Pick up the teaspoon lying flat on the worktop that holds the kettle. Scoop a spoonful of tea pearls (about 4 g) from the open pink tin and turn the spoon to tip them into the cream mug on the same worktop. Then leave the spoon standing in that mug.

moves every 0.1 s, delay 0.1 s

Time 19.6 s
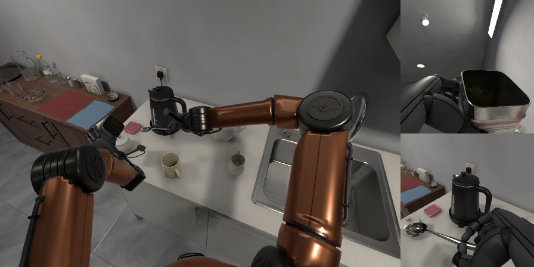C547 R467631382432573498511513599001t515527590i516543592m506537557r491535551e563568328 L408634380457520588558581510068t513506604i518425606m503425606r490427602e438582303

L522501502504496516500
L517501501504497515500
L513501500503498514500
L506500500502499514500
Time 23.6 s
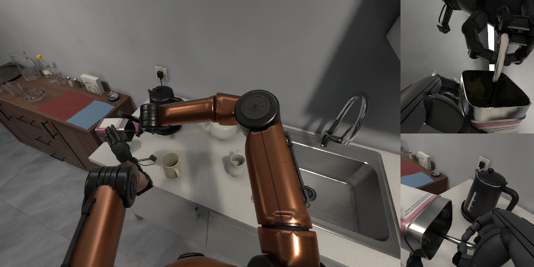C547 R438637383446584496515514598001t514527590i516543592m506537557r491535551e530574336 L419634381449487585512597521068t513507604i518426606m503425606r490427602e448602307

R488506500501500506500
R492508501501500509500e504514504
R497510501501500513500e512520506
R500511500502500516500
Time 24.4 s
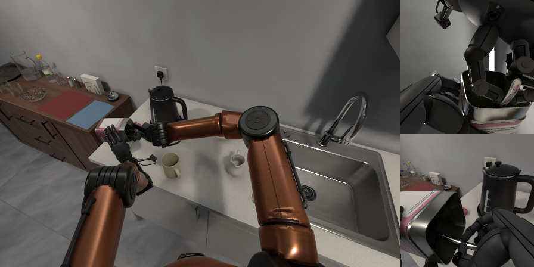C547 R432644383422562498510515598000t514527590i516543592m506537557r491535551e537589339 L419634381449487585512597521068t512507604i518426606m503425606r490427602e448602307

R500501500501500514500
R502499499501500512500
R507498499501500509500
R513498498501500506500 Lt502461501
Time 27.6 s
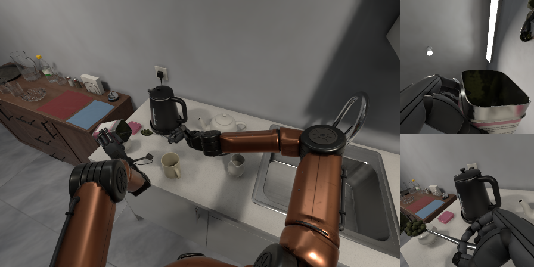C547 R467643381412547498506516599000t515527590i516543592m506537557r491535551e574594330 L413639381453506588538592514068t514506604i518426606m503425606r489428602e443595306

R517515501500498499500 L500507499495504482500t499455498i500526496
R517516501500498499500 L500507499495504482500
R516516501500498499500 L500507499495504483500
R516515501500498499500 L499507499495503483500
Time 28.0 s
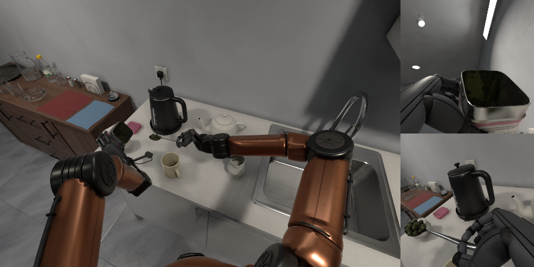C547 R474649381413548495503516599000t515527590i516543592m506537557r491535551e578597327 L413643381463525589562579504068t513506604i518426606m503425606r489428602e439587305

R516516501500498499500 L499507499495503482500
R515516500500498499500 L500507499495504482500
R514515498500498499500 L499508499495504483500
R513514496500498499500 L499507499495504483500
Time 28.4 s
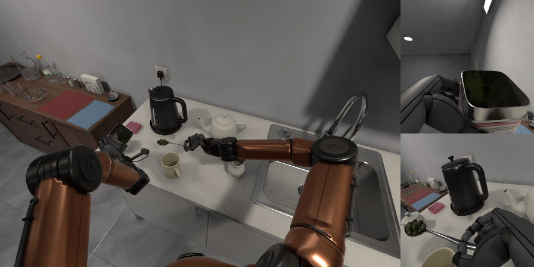C547 R481656382413550493501516599000t515527590i516543592m506537557r491535551e582600325 L413647380475540588580560495068t512506604i518426606m503425606r489428602e434580302

R512514494500499499500 L499508499495504483500
R510513493 L502510502496504483500
R509511492 L504513505496503483500
R506508492500499500500 L508517511496503484500
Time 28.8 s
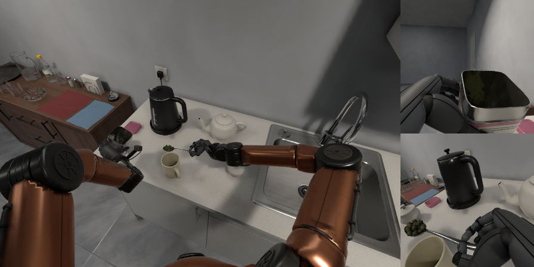C547 R486662380414551491499516599000t515527590i516543592m506537557r491535551e585604322 L413652381492550586592537487068t512506604i518425606m503425606r489428602e428576299

R504506493 L512522515496503485500t502455498
R502504495 L515526518496503486500
R502503497 L516526519496503487500
R501501498 L513524516497502489500
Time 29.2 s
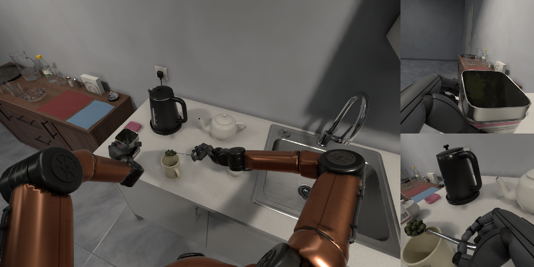C547 R488665377414551491498516599000t515527590i516543592m506537557r491535551e587606320 L419662387508555583597514481068t512506604i518425606m503425606r489428602e426581300

L510521512498502492500
L506518508498501495500
L503515504499501497500
L501512502
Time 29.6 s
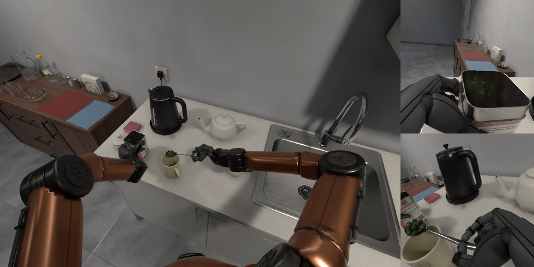C547 R488666377414551491499516599000t515527590i516543592m506537557r491535551e588607320 L423672393517557580598501479068t512506604i518425606m503425606r489428602e427590302

L499510500
L499507500
L499503500t503456498
hold
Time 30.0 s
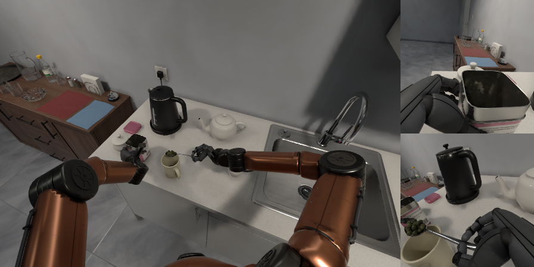C547 R488666377414551491499516599000t515527590i516543592m506537557r491535551e588607320 L423677394518557580598500478068t512506604i518425606m503425606r489428602e427594302

hold
L501499499
hold
hold
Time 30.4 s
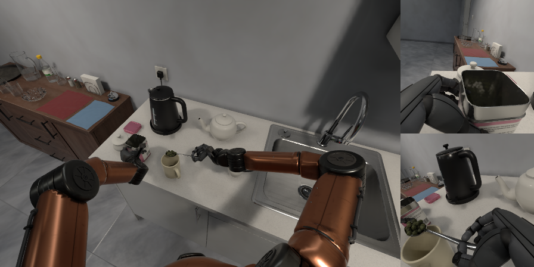C547 R488666377414551491499516599000t515527590i516543592m506537557r491535551e587607320 L423677394518557580598500478068t514506605i518425606m503425606r489428602e427595302

hold
hold
hold
Li498527495
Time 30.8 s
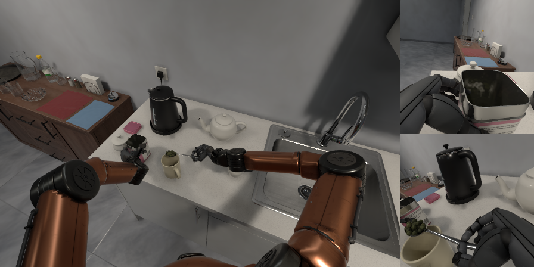C547 R488666377414551491499516599000t515527590i516543592m506537557r491535551e587607320 L424677394518557580598500478068t514506605i518425606m503425606r489428602e427595302

hold
hold
hold
Lt500456498
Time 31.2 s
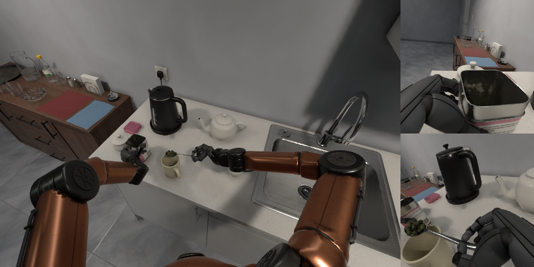C547 R488666377414551491499516599000t515527590i516543592m506537557r491535551e587607320 L424677394518557580598500478068t514506605i517425605m503425606r488428602e427595302

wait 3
Lt499456498
hold
L500500499
L500501499t499467501i500521498m501512498r502505500
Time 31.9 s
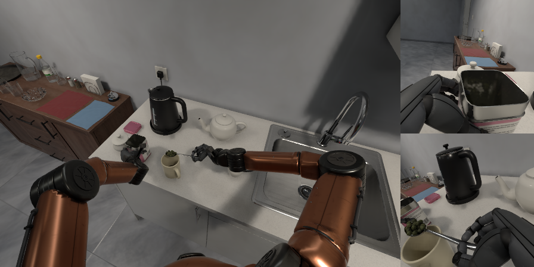C547 R488666377414551491499516599000t515527590i516543592m506537557r491535551e588607320 L424677394518557580598500478068t514505605i516425605m503425606r488428602e427595302

R501499499500500498500 L500501499t499489502i500507500m500504500r501502500
R500498499500500495500 L500501499t500501500i500499500m500499500r500499500
R499498499500500491500e491479509 Lt500502499i499497500m500497500r500497500
R499497499500500488500 Lt501503499i499495500m500495500r500495500
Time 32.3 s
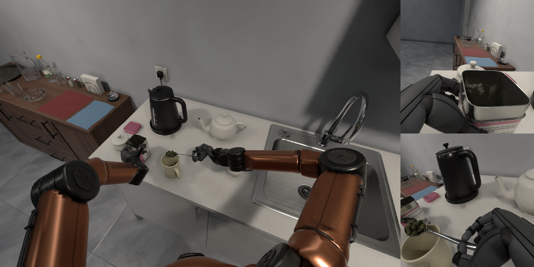C547 R488666377416554491499516599000t515527590i516543592m506537557r491535551e586604321 L423678394518557580598500478071t513508604i517424605m503424606r489427602e427595302

R498496499500500485500 Lt500511494i500479494m500482497r500479497
R496495499500500483500 Lt499515491i501482494m500481495r501481496
R495495498499500482500 Lt499509495i501488496r501484496
R495494499497501482500 L500499499t500501500m500495498
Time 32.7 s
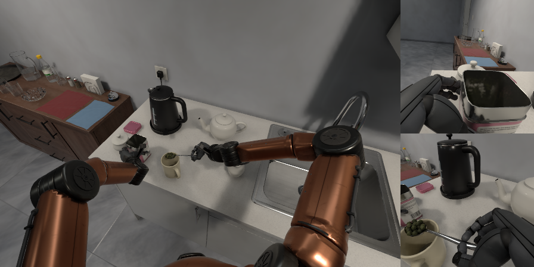C547 R488665376429570491502515599000t515527590i516543592m506537557r491535551e578588326 L423678394518557580598500478080t513518599i517406601m503408604r489409600e427595302

R494494499496502482500 L499496495t500496502r500497499
R493494499495502483500 L497492490
R493493500495503483500e448462502 L495486483t501499500
R492493500494503483500e449469499 L495483477t500501500
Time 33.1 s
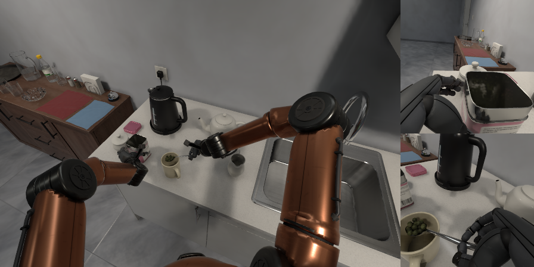C547 R486664376449585488509519598000t515527590i516543592m506537557r491535551e558568330 L423676391518557580598500478080t513518599i517403600m503403601r489403598e426593302

R491494500494504483500 L493480474
R490495499494504483500 L490480472t499500500
R490496499494505483500 L482478470
R489498498494505484500 L476478469
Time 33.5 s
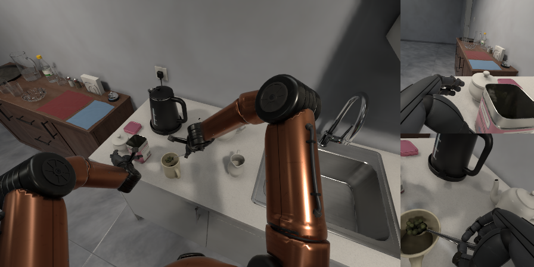C547 R484662376471594483519523595000t515527590i516543592m506537557r491535551e539559329 L420669381518557580598500478080t513518599i517403600m503403602r489403598e420582297

R488500498494506484500 L471477468
R487500498494506483500 L469477467
R487502498495505483500 L468477468
R487504499496504484500 L470479470
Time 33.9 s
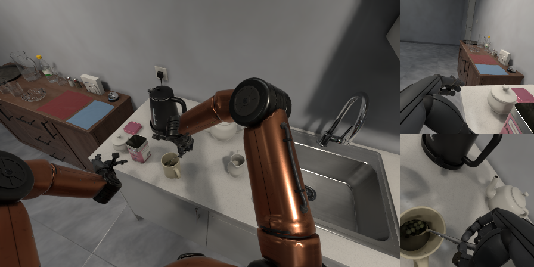C547 R479662375493597477533524591001t515527590i516543592m506537557r491535551e526562331 L408659367518557580598500478080t513518599i517403600m503403602r489403598e411569287

R489506499498503486500 L478484478500500501500
R491508499499502488500 L486489485
R495510500500500492500 L494495493
R497510501501499496500 L498498498
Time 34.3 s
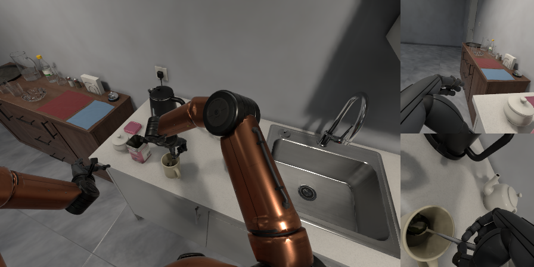C547 R475664375513595473542519589001t515527590i516543592m506537557r491535551e514570332 L399652357518557580598500478080t513518599i517403600m503403602r489403598e405561278

R499507501501499498500
R500504500
hold
hold
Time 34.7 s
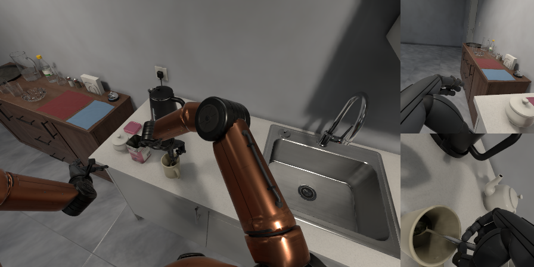C547 R475667375517595474542517589001t515527590i516543592m506537557r491535551e510573332 L398652357518557580598500478080t513518599i517403600m503403602r489403598e405561278

R500500500
hold
hold
hold
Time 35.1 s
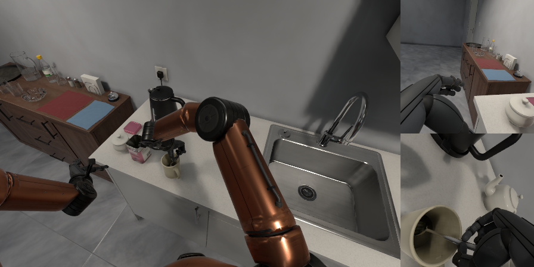C547 R475668375517595474542517589001t515527590i516543592m506537557r491535551e510573332 L398652357518557580598500478080t513518599i517403600m503403602r489403598e405561278

hold
hold
hold
hold
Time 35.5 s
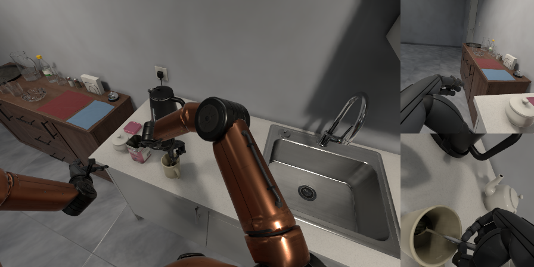C547 R475668375517595474542517589001t515527590i516543592m506537557r491535551e510573332 L398652357518557580598500478080t513518599i517403600m503403602r489403598e405561278

hold
hold
hold
hold
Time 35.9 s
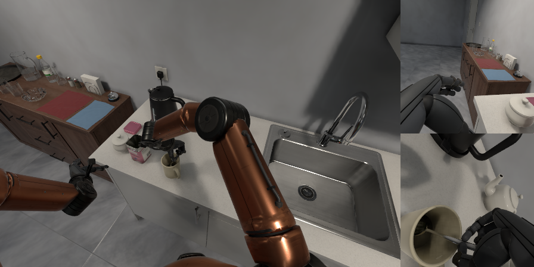C547 R475668375517595474542517589001t515527590i516543592m506537557r491535551e510573332 L398652357518557580598500478080t513518599i517403600m503403602r489403598e405561278

hold
hold
hold
hold
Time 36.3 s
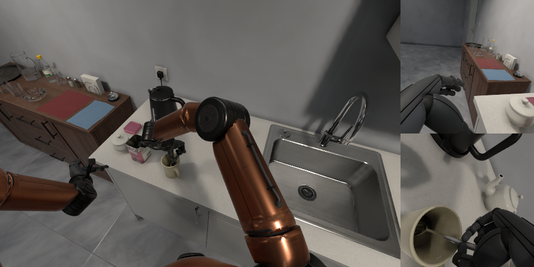C547 R475668375517595474542517589001t515527590i516543592m506537557r491535551e510573332 L398652357518557580598500478080t513518599i517403600m503403602r489403598e405561278

hold
hold
hold
hold
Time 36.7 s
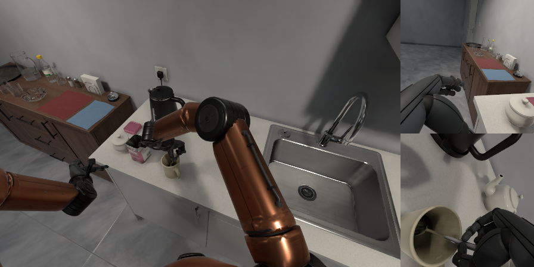C547 R475668375517595474542517589001t515527590i516543592m506537557r491535551e510573332 L398652357518557580598500478080t513518599i517403600m503403602r489403598e405561278

hold
hold
hold
hold
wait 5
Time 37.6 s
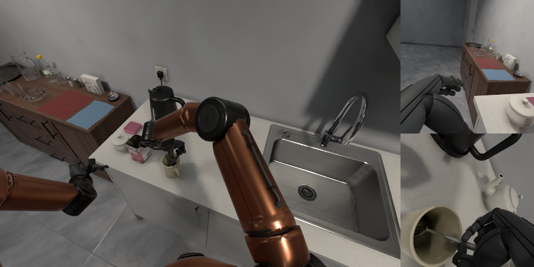C547 R475668375517595474542517589001t515527590i516543592m506537557r491535551e510573332 L398652357518557580598500478080t513518599i517403600m503403602r489403598e405561278

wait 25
Rt501503500
Rt500501500i500499499
Rt500499500i500501500
Rt500497499i500503500
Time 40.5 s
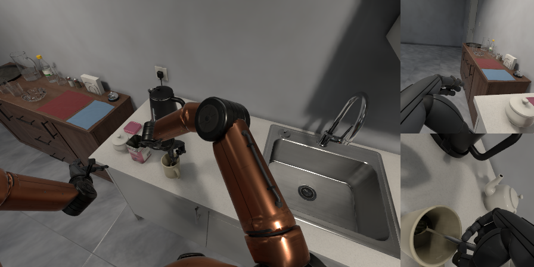C547 R475668375517595474542517589000t515527591i516543592m506537557r491535551e510573332 L398652357518557580598500478080t513518599i517403600m503403602r489403598e405561278

Rt500495499i499505500
Rt499488501i498517500m500500502r500500502
Rt499492501m500499503r500499503
Rt500497500r500499503
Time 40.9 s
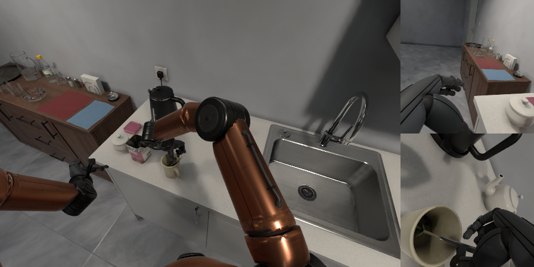C547 R475668375517595474542517589010t514521590i515550592m506537558r491535552e510573332 L398652357518557580598500478080t513518599i517403600m503403602r489403598e405561278

Rm500500503
Rt500501500r500500501
Rr500500501
hold
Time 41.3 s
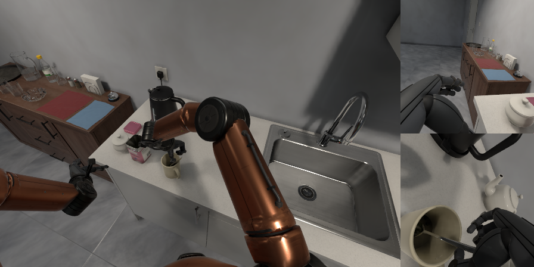C547 R475668375517595474542517589018t514518591i514561592m505536562r492534555e510573332 L398652357518557580598500478080t513518599i517403600m503403602r489403598e405561278

hold
hold
hold
hold
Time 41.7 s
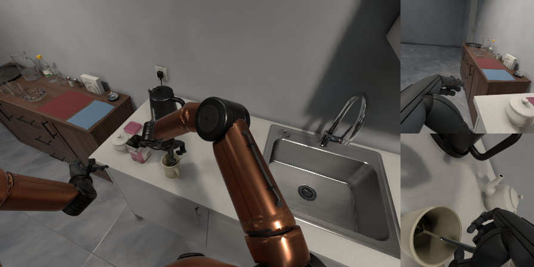C547 R475668375517595474542517589018t514518591i514561592m505536562r492534555e510573332 L398652357518557580598500478080t513518599i517403600m503403602r489403598e405561278

hold
hold
R501498499
R501494498
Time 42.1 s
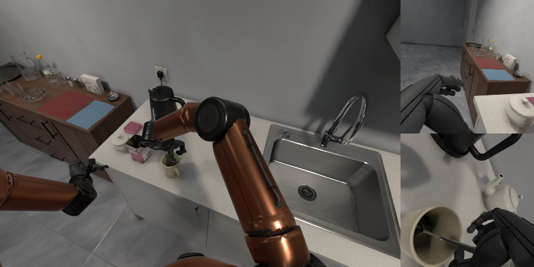C547 R475668375517595474542517589018t514518591i514561592m505536562r492534555e510573332 L398652357518557580598500478080t513518599i517403600m503403602r489403598e405561278

R501488498
R503481496
R505477493501500502500
R508477489504500505500
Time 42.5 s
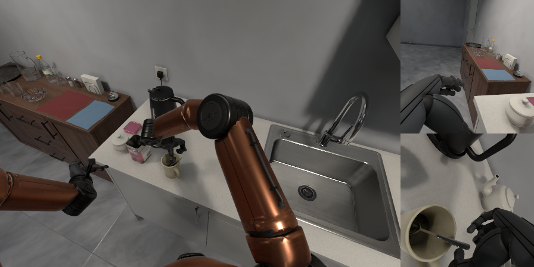C547 R475663374517595474542517589018t514518591i514561592m505536562r492534555e512569331 L398652357518557580598500478080t513518599i517403600m503403602r489403598e405561278

R512480484506501509500
R516482479508501512500
R518484476509501514500
R519485475510502514500
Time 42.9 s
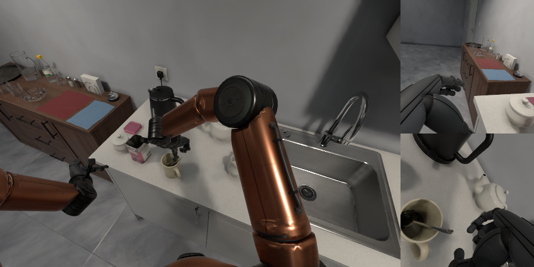C547 R480654368505598482541514590018t514518591i514561592m505536562r492534555e521556326 L398652357518557580598500478080t513518599i517403600m503403602r489403598e405561278

R519486476510502514500
R519487476509502514500
R518487476509501514500
R514490481507501511500
